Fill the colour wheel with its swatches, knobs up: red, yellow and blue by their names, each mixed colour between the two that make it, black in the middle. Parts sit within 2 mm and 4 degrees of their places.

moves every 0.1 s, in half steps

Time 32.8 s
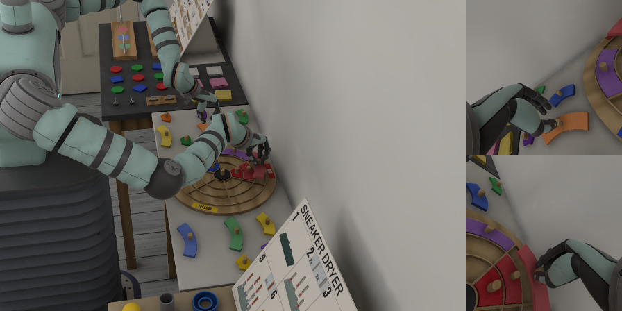C537 R524746568517599503576486563005t512531604i520548605m505549605e466696486 L486747619501600500414500448017t512476604i520446605m505446605e434655654

R505520515503500496500 L492514509
R500512502 L498506500
R499504496 L498500498
L498498498
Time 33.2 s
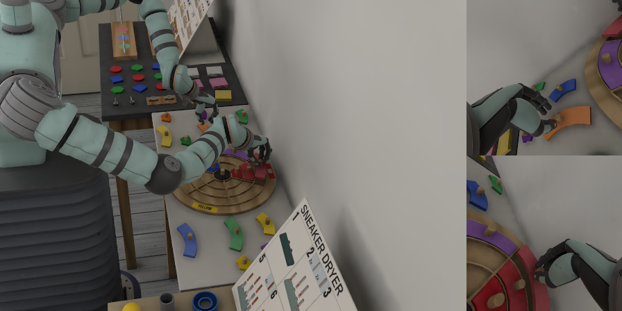C537 R525750570518598504576484563005t512531604i520548605m505549605e465697489 L486750621500600500414500448017t512476604i520446605m505446605e433657655

hold
hold
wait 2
L499496496
R499496496 L499496494
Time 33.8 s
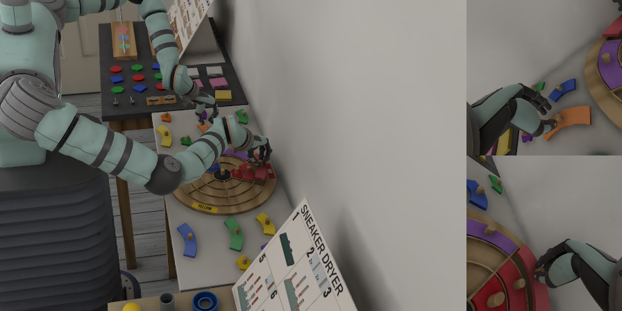C537 R525750570518598504576484563005t512531604i520548605m505549605e465697489 L486750620500600500414500448017t512476604i520446605m505446605e433657655

hold
hold
hold
R496502497503492496500 L498502498
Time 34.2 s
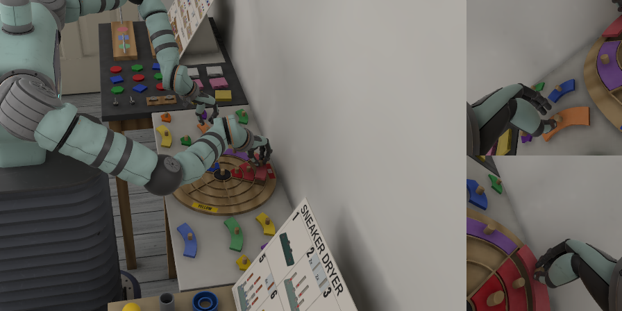C537 R525750570518598504576484563005t512531604i520548605m505549605e465697489 L486750620501600500414500448017t512476604i520446605m505446605e433657654

R495508495503488495500 L501506496
R497508495503492496500 L501512494
R498506498 L499518496t500498501i500503500m500503500e511510488
R495504497 L498520500t500496501i500505500m500505500e508512489
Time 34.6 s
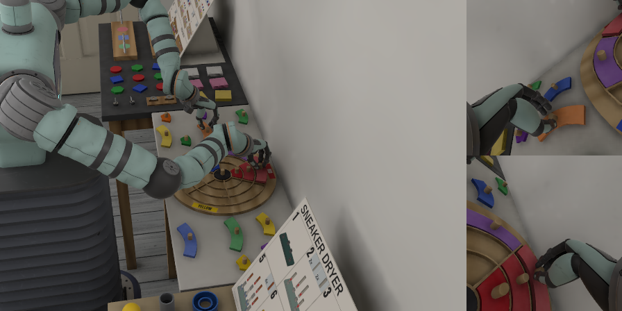C537 R525752569520598507571481567005t512531604i520548605m505549605e465698487 L486754619500600500414500448016t512475605i520447605m505447605e435659653

R490500498499500504500t499503499 L498516500i500505500m500505500
R498504500496500520500t500501500i500499500m500499500 L496510499t500496500
R506508501493500533500t500499500i500501500m500501500 L498504500t501494498i500503499m500503499
R506504501495500525500t500498500i500501500m500501500 Lt500497500i500502500m500502500
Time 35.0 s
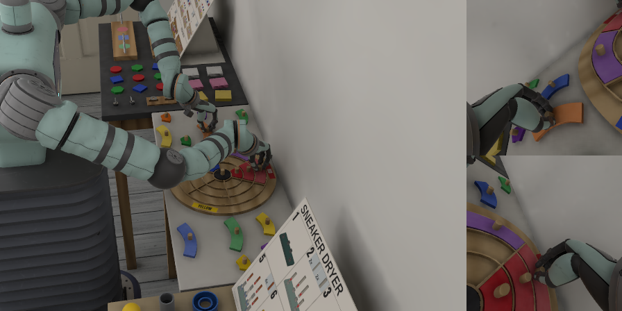C537 R525754570504600503573494568007t512530604i520548606m505550606e467694491 L486757620501600500414500448007t513470604i520451605m505451605e435661652

Rt500497500i500502500m500502500 Lt500496498i500502499m500502499
Rt500497500i500503500m500503500 Lt500495498i499503499m500502499
R497492495t500495500i500506500m500505500 L496492497
R497480495m500503500 L496476497t500494499m500503499
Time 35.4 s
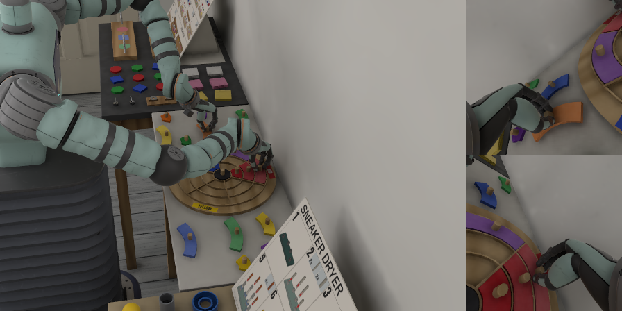C537 R525753569503600503574496568015t512526604i520552605m505554605e467693492 L486756619500600500414500448005t513470604i520452605m505452605e435661652

R499468496 L499458496
R498460487500504500500 L505442487500504500500
R500458471500510500500t501499500m501500500e511484466 L510438471500512500500
R502470439500518500500e505490446 L520458443501522496500e520478480
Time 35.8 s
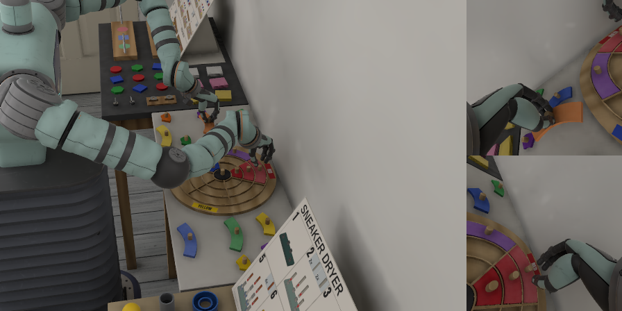C537 R525746565503600503577496563018t512524604i520555605m505555606e469690486 L488744615501600500411501454005t512469605i520451605m505452605e435654653

R504486411500528502500e496502430 L532482415501534494500e535500460
R504494389500536502500e488506420 L540492394501542494500e541512449
R505498376498540502500 L544496383500548492500e543516439
R506498373498540502500 L545496379498550489500e540516437
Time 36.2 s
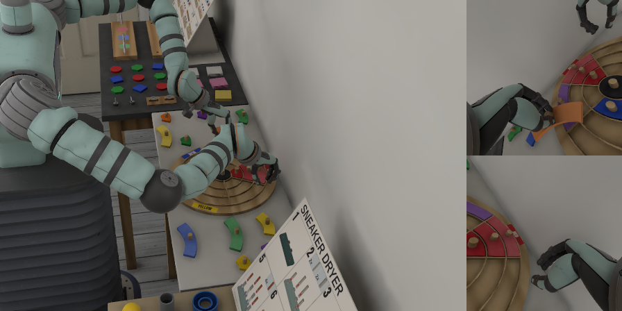C537 R527745540503600501592497540018t513524604i520555605m506555606e467691468 L498743591506600499401506485005t512469605i520451605m505452605e443655643

R506498373500540502500 L545496379496550491500e536518436
R506498373500542502500 L545496379496550491500e533518431
R506498373497542504500 L545498381496552491500e529518428
R507500375497542504500 L545500383494550491500e526518422
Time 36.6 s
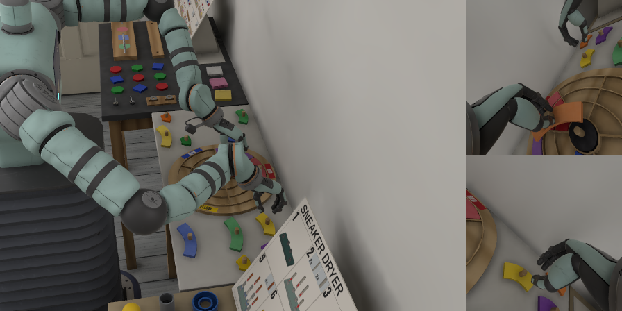C537 R528745515502600501599498513018t513524604i520555605m506555606e460690452 L507743567510599495402511519005t512469605i520451605m505452605e451658627

R506504381500540502500 L543502388493548493500
R504508399500532502500 L538510406493540493500
R501514425498524502500 L529518428495530495500
R501514457498516500500 L514522460496518497500
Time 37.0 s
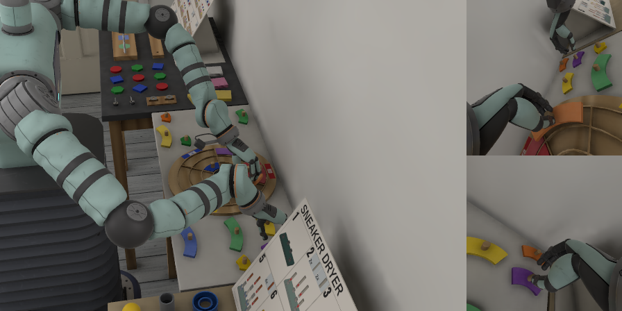C537 R530748491500600500599500487018t513524604i520555605m506555606e455689442 L516747545511599488414516548005t512469605i520451605m505452605e454663609

R500512482498508500500 L505518485496508497500
R498506498 L500512498
hold
R498498502 L498498502
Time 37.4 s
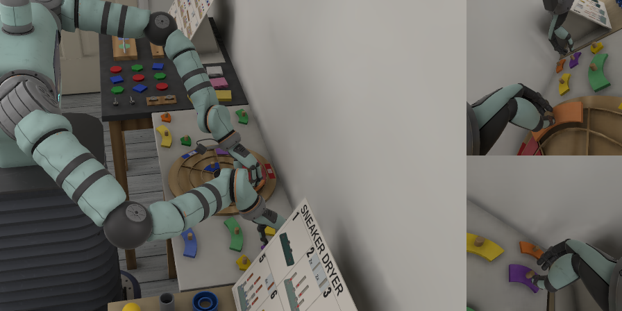C537 R530750490500600500599500485018t513524604i520555605m506555606e454690442 L517750544512598486415517550005t512469605i520451605m505452605e454666607

hold
hold
hold
hold
hold
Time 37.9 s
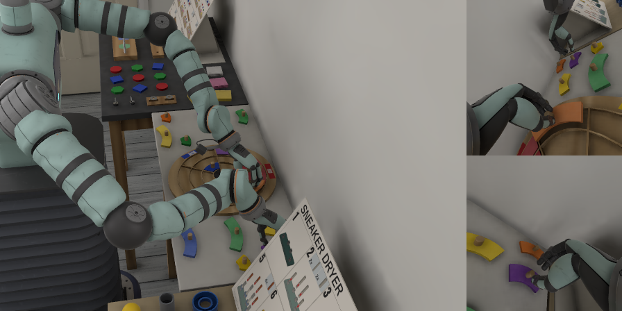C537 R530750490500600500599500485018t513524604i520555605m506555606e454690442 L517750544512598486415517549005t512469605i520451605m505452605e454667607

R497496504 L495496503
R497496505 L495498505
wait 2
L498496502
hold
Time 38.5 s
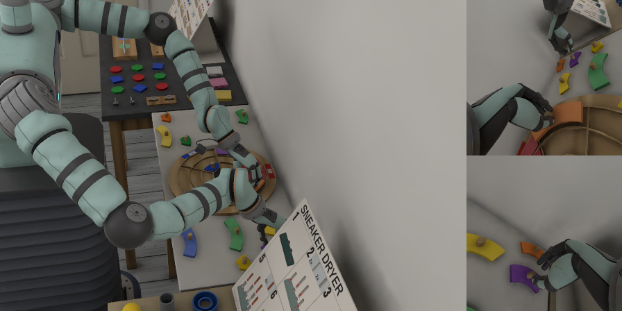C537 R530750491500600500599500485018t513524604i520555605m506555606e454690442 L516750544512598486415517549005t512469605i520451605m505452605e454667608

L498498502500502500500
R496502499 L498502500500504498500
R496508499 L498506498500504498500
R498514500 L498508500
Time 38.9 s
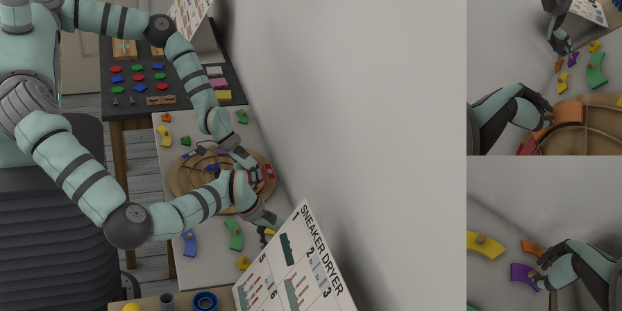C537 R530752490500600500599500485018t513524604i520555605m506555606e454690443 L517752544512598486416518552005t512469605i520451605m505452605e454668607

R498518502t500504501i500495500m500495500 L497506504
R498520502i500494500m500494500 L493500507
R498514500t500504500i500494500 L493498507
R498504502i500498499m500499499 L495496505e496514509
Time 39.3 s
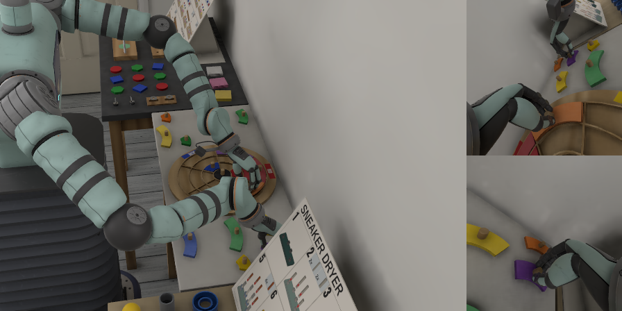C537 R530756490500600500599500485009t513528605i520549606m506549606e454692444 L516752544512598486416518552005t512469605i520451605m505452605e453669608

Rt500506498i500497499m500497499 L495496503502500500500e490530518
Rt500503500i500498500m500498500 Le485544522
Rt500503499i500498500m500498500 L498498502e481552521
R498496502t500504499i499497499m499498499 Le478558518
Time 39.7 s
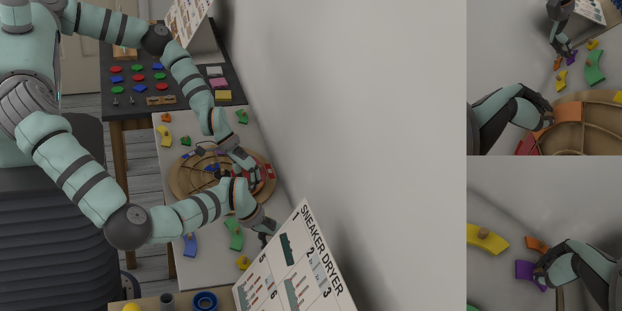C537 R530756490500600500599500485007t513529604i520548605m506549605e454693444 L516752544512598487416517552005t512469605i520451605m505452605e450678613

Rt500506499i499496499m499496499 Le475562513
Rt500506499 Le470566508
Rm500497499 Le465568499
Rt501505498 Le462568488
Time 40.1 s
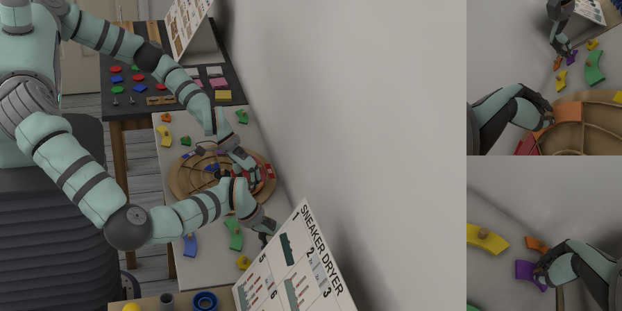C537 R530756490500600500599500485005t513530605i520547605m505547605e454693444 L516752544511599487416517552005t512469605i520451605m505452605e444692615

Rt501504499i500498499m500499499 Le459566479
Rt500503499 L498498500502500502500t501497499i500502500m500502499e468552467
R498498502 L503504496516500513500t500499500i500501500m500501500e500510451
Rt500505498i499497499m500498499 L506508493525500519500t500501500i500499500m500499500
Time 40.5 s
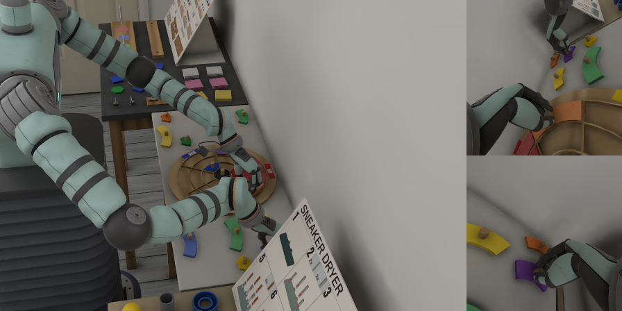C537 R530756490500600500599500485006t513529605i520547605m505548605e454693444 L516754544504600494415507553006t513470605i520451606m505451605e439701608

L503504495518500514500t500502500m500498500
R498498502 Lt500503500i500498500m500498500
Lt500503500i500497500m500497500
R498492502 L498492502t500505500i500495500m500495500
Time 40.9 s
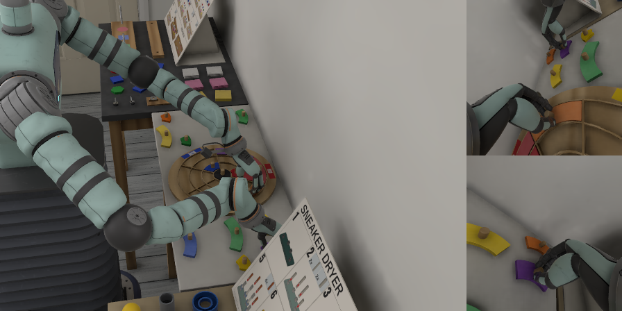C537 R530756490500600500599500485005t512530604i520547605m505547605e454693444 L517754544500600500415500553012t512473605i520448605m505449605e441698603

R498476502t501505499 L498480502
R497456504 L495468503500498498500i500498500
R493440515500496498500 L487458512500494498500
R487438532500488498500e511474494 L476458526500490500500
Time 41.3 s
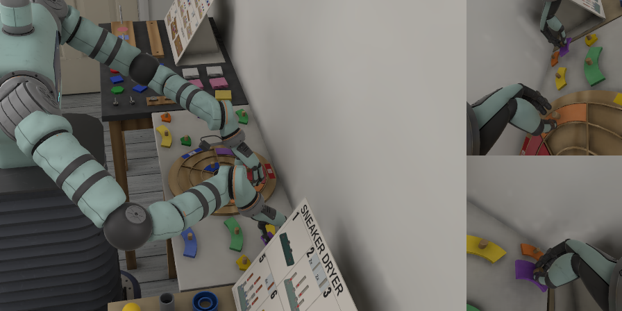C537 R529747492501600500599499487005t513530604i520548605m505547605e454690442 L515747545501600500414501550018t512476605i520445605m505445605e441698607

R481460561500478498500e514486509 L455472548500480502500
R473482590501470496500e515506526 L437488569500470502500
R467492612501462494500 L421496586500462500500
R465494621504458493500 L413498594500458500500
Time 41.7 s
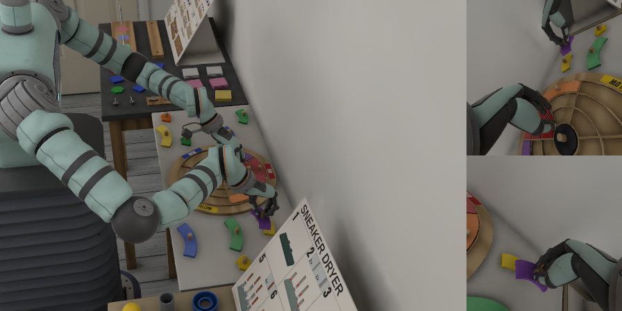C537 R524743513504600501599495513005t513530604i520548605m505547605e457690446 L501745561501600500404501528018t512476605i520445605m505445605e432705623

R462498625505456495500 L413500596500456502500
R462498625505456495500 L411500596502456502500
R463496623506456493500e523510558 L411500596502458502500
R463496623505456495500e524506562 L412500598502456502500
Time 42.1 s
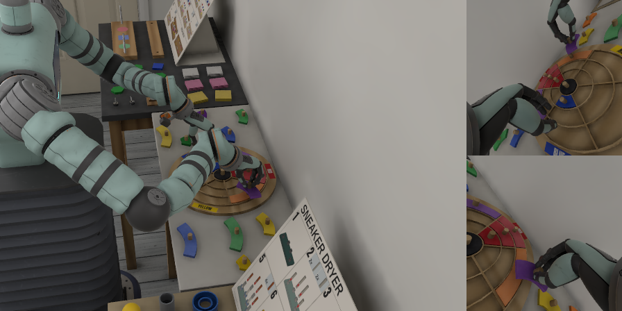C537 R516743541508599507589490545005t513530604i520548605m505547605e461694458 L482745583501600499400501495018t512476605i520445605m505445605e412714636

R464498625507456495500e523506568 L412500598502456502500
R465498623507458495500e522502572 L411500596502456502500
R465498621507458495500 L413502595502456502500e403506535
R467504614507458497500 L418506589502460502500e408498532
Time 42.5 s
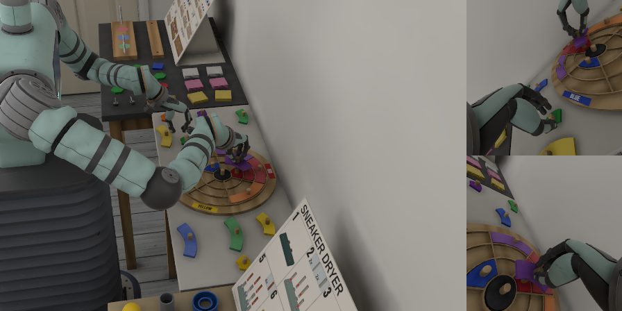C537 R508744569508599513569485570005t513530604i520548605m505547605e466694474 L463745604501600499407500463018t512476605i520445605m505445605e390717645

R472512594507466497500 L432512574502466502500e420496522
R480520569506476499500 L448516555502474500500e440494514
R488522538504486499500 L469516530502484500500
R495520515502494498500 L485516511
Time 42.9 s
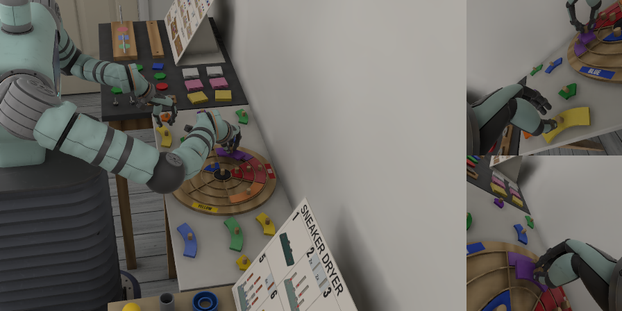C537 R504748583506598517557483580005t513530604i520548605m505547605e467694486 L453749614501600499414500449018t512476605i520445605m505445605e376716650

R498510502 L495508503
R498502498
hold
hold
L498498498
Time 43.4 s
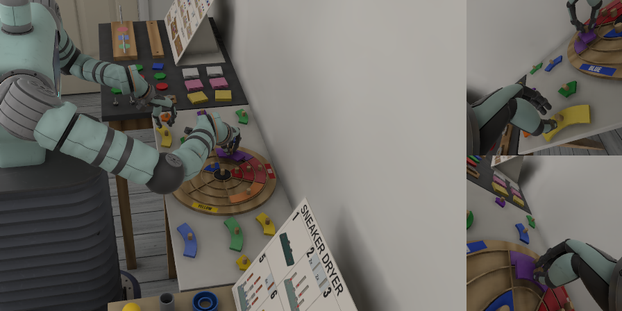C537 R504750583506598517557482580005t513530604i520548605m505547605e467695487 L453750615500600500414500448018t512476605i520445605m505445605e375715650

hold
hold
R499498494 L499498496
L499498494
hold
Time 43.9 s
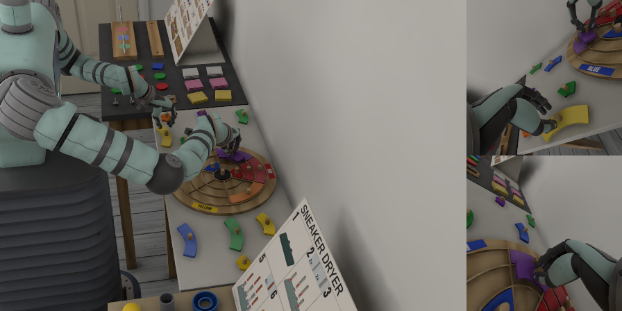C537 R504750582506598517557482580005t513530604i520548605m505547605e467695487 L453750614500600500414500448018t512476605i520445605m505445605e375716650

R498496498
Rt500505499i499496499 L498498500500498500500
R498498498500498500500
R500500498502496500500 L500500498
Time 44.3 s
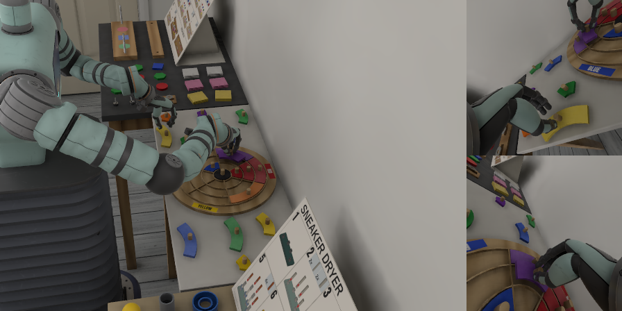C537 R504750582506598517557482580005t513530604i520547605m505547605e467695487 L453750614500600500415500448018t512476605i520445605m505445605e375716649

R500504498502494500500 L503504496
R500508498502496500500 L503512496
R498508498 L500518498t500497500i500502500m500502500
R497504495t500504499 L498518498t500493500i500505500m500505500
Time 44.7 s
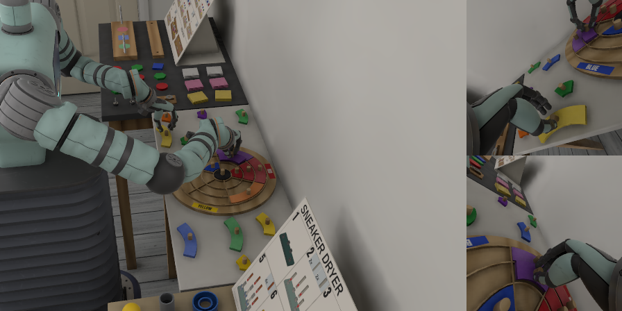C537 R505752582505598519554481582005t512530605i520547605m505547605e467695487 L454753614500600500415500448018t512476605i520446605m505445605e376716649

R495500493498500502500t500503499i500497499m500499500 L498518498i500505500
R498502498483500505500t500501500i500499500 L498512498i500506500m500505500
R503506507467500510500t500499500i500501500m500501500 L498504500t501496499i500502499m500502499
R503504507474500509500 Lt501494498i500503499m500503499
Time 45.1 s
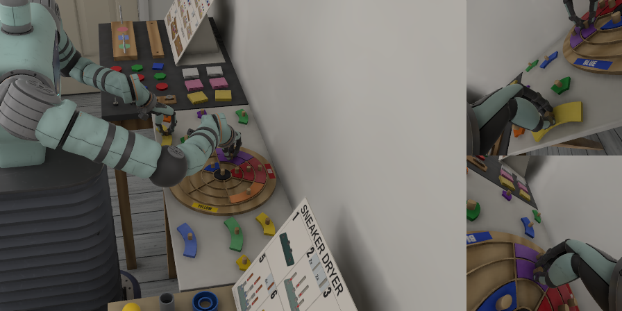C537 R505754582501600506555494583006t512529605i520548606m505548605e469691492 L454756614500600500415500448007t512470605i520451606m505450605e375716649

Rt500498500i499501500m500502500
Rt500498500i500502500m500503500 L498498498t500494498
R496494497500500500500t500495500i500506500m500505500 L499496496i499503499
R498484498m500505500 L498480498
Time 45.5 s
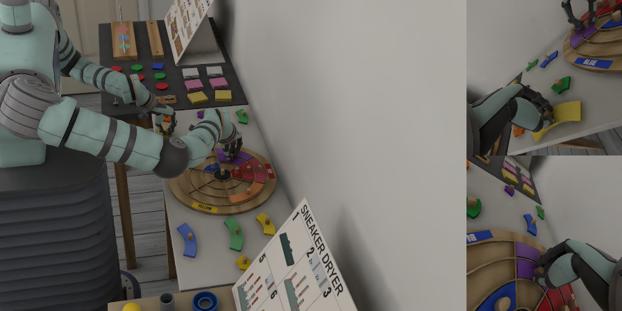C537 R505754582500600501555499584012t512526605i520550606m505551605e469690494 L454757614500600500415500448005t513468604i520451605m505450605e375716649

R498472498t501497500 L498460498500502500500t500496499m500503499e509496504
R496462491500504500500 L502446490500508500500e517496506
R490458478500508500500 L508440479502516498500e526496503
R483470452500516500500 L519454455503534496500
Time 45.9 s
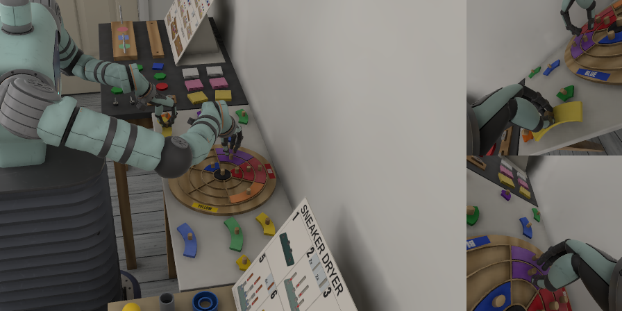C537 R504748581500600501557499582018t513524605i520554606m505554605e471687490 L454748613500600500413500452005t512469604i520451605m505451605e378716650

R476484428500526500500 L531476431501554496500m500502499
R470494408500534500500 L538490412499570496500
R466498395498540500500 L544496403497580493500
R463498390498542502500 L545498399495584493500
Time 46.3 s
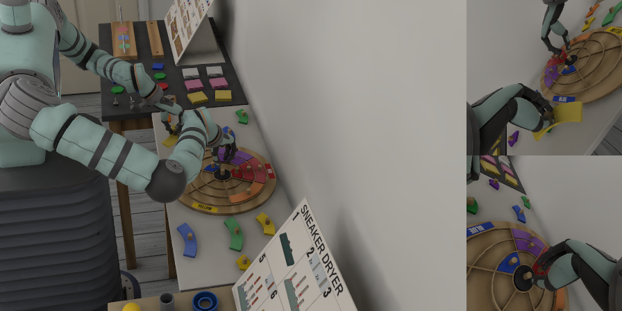C537 R498745561501600501576499565018t513524605i520555606m505554605e468690472 L463744594504600499400504502005t512469604i520451605m505451605e392711652

R463500390500542502500 L546498397495586493500
R463500390500542500500 L548496397493586493500
R462500388498540502500e461502421 L548496397491586496500
R461498390498540502500e460496424 L548496397490586498500
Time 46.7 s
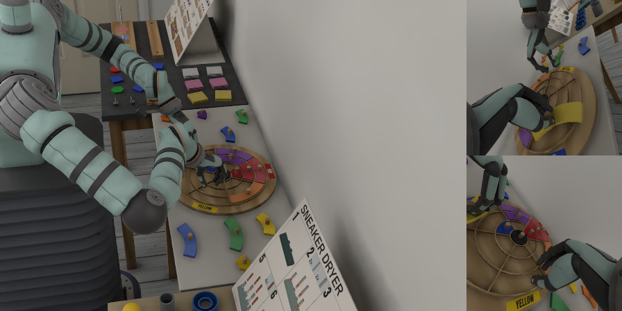C537 R491745540501600502591499542018t513524605i520555606m505554605e459693453 L473744574506600494417508556005t512469604i520451605m505451605e413703650

R463500390498542502500e455496430 L549496400491586496500
R465502391498542502500 L551498402490584498500
R464502395498540502500 L552500405492582498500e592476392
R467508410496534501500 L544506417492570498500
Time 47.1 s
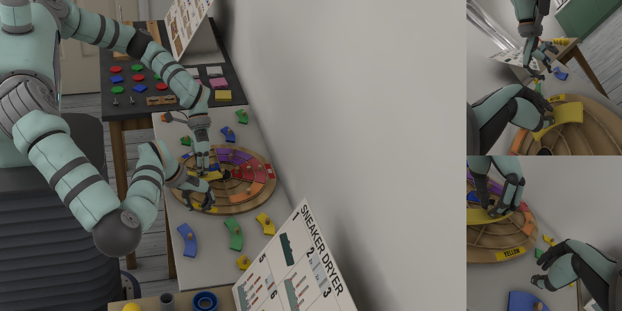C537 R483745513500600501600500508018t513524605i520555606m505554605e448691437 L485745549499599486475513596005t512469604i520451605m505451605e436694633

R474516429498528500500 L530514433492554500500
R483516456498518500500 L517518457494534499500
R490514480498508502500 L506518481496516499500
R495510495 L501512496
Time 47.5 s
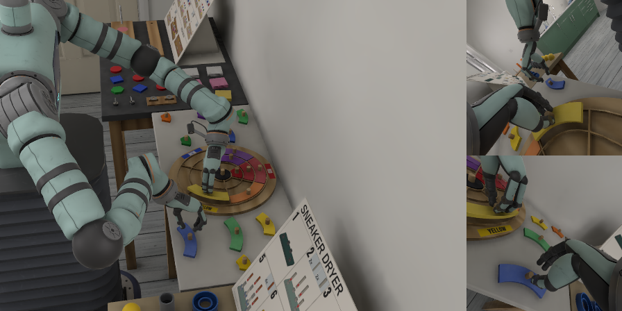C537 R479749502500600501600500495018t513524605i520555606m505554605e442690431 L490748538494598483503518598005t512469604i520451605m505451605e441696615

R498504502 L498506502500500498500
hold
hold
hold
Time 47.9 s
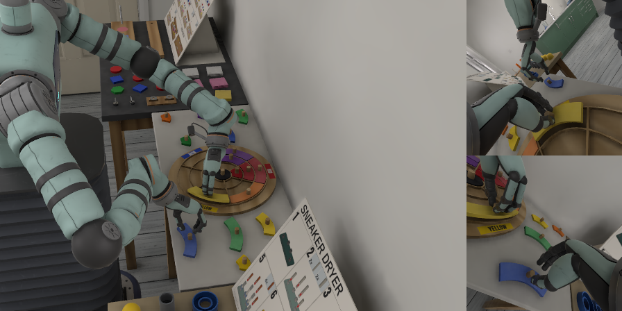C537 R479750502500600500600500494018t513524605i520555606m505554605e442691431 L490750538494598482504518598005t512469604i520451605m505451605e441696614

hold
L497496504
R497496505 L497496505
hold
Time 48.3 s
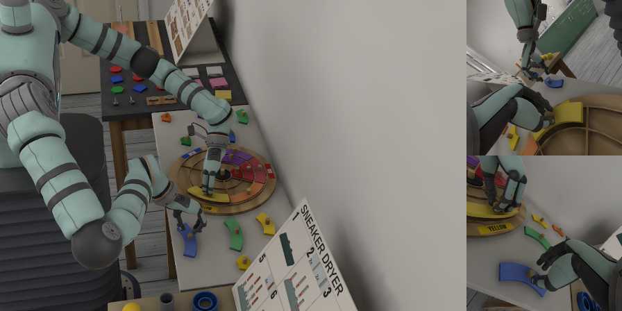C537 R479750502500600500600500494018t513524605i520555606m505554605e442691431 L490750539494598483504518598005t512469604i520451605m505451605e441696614

hold
L498496502
hold
R498498502
R500502500 L500502502498498502500
R500508500 L502506502496494501500
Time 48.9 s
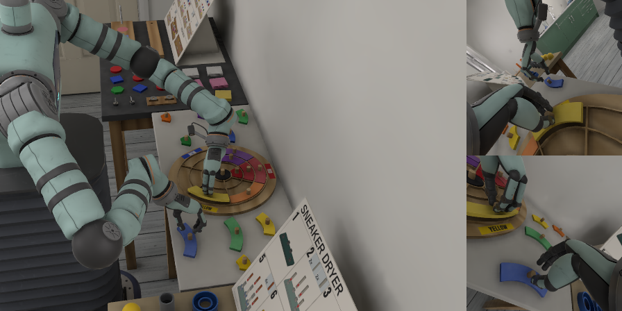C537 R479750502500600500600500494018t513524605i520555606m505554605e442691431 L490750539494598482503518598005t512469604i520451605m505451605e441696614

R498516500 L500508502
R498520502t500505500i500495500m500496500 L498506502
R498518502t500506500i500494500m500495500 L499502506
R498516502t500506500i500494500e503504505 L499500506507500497500t501497499i500502499
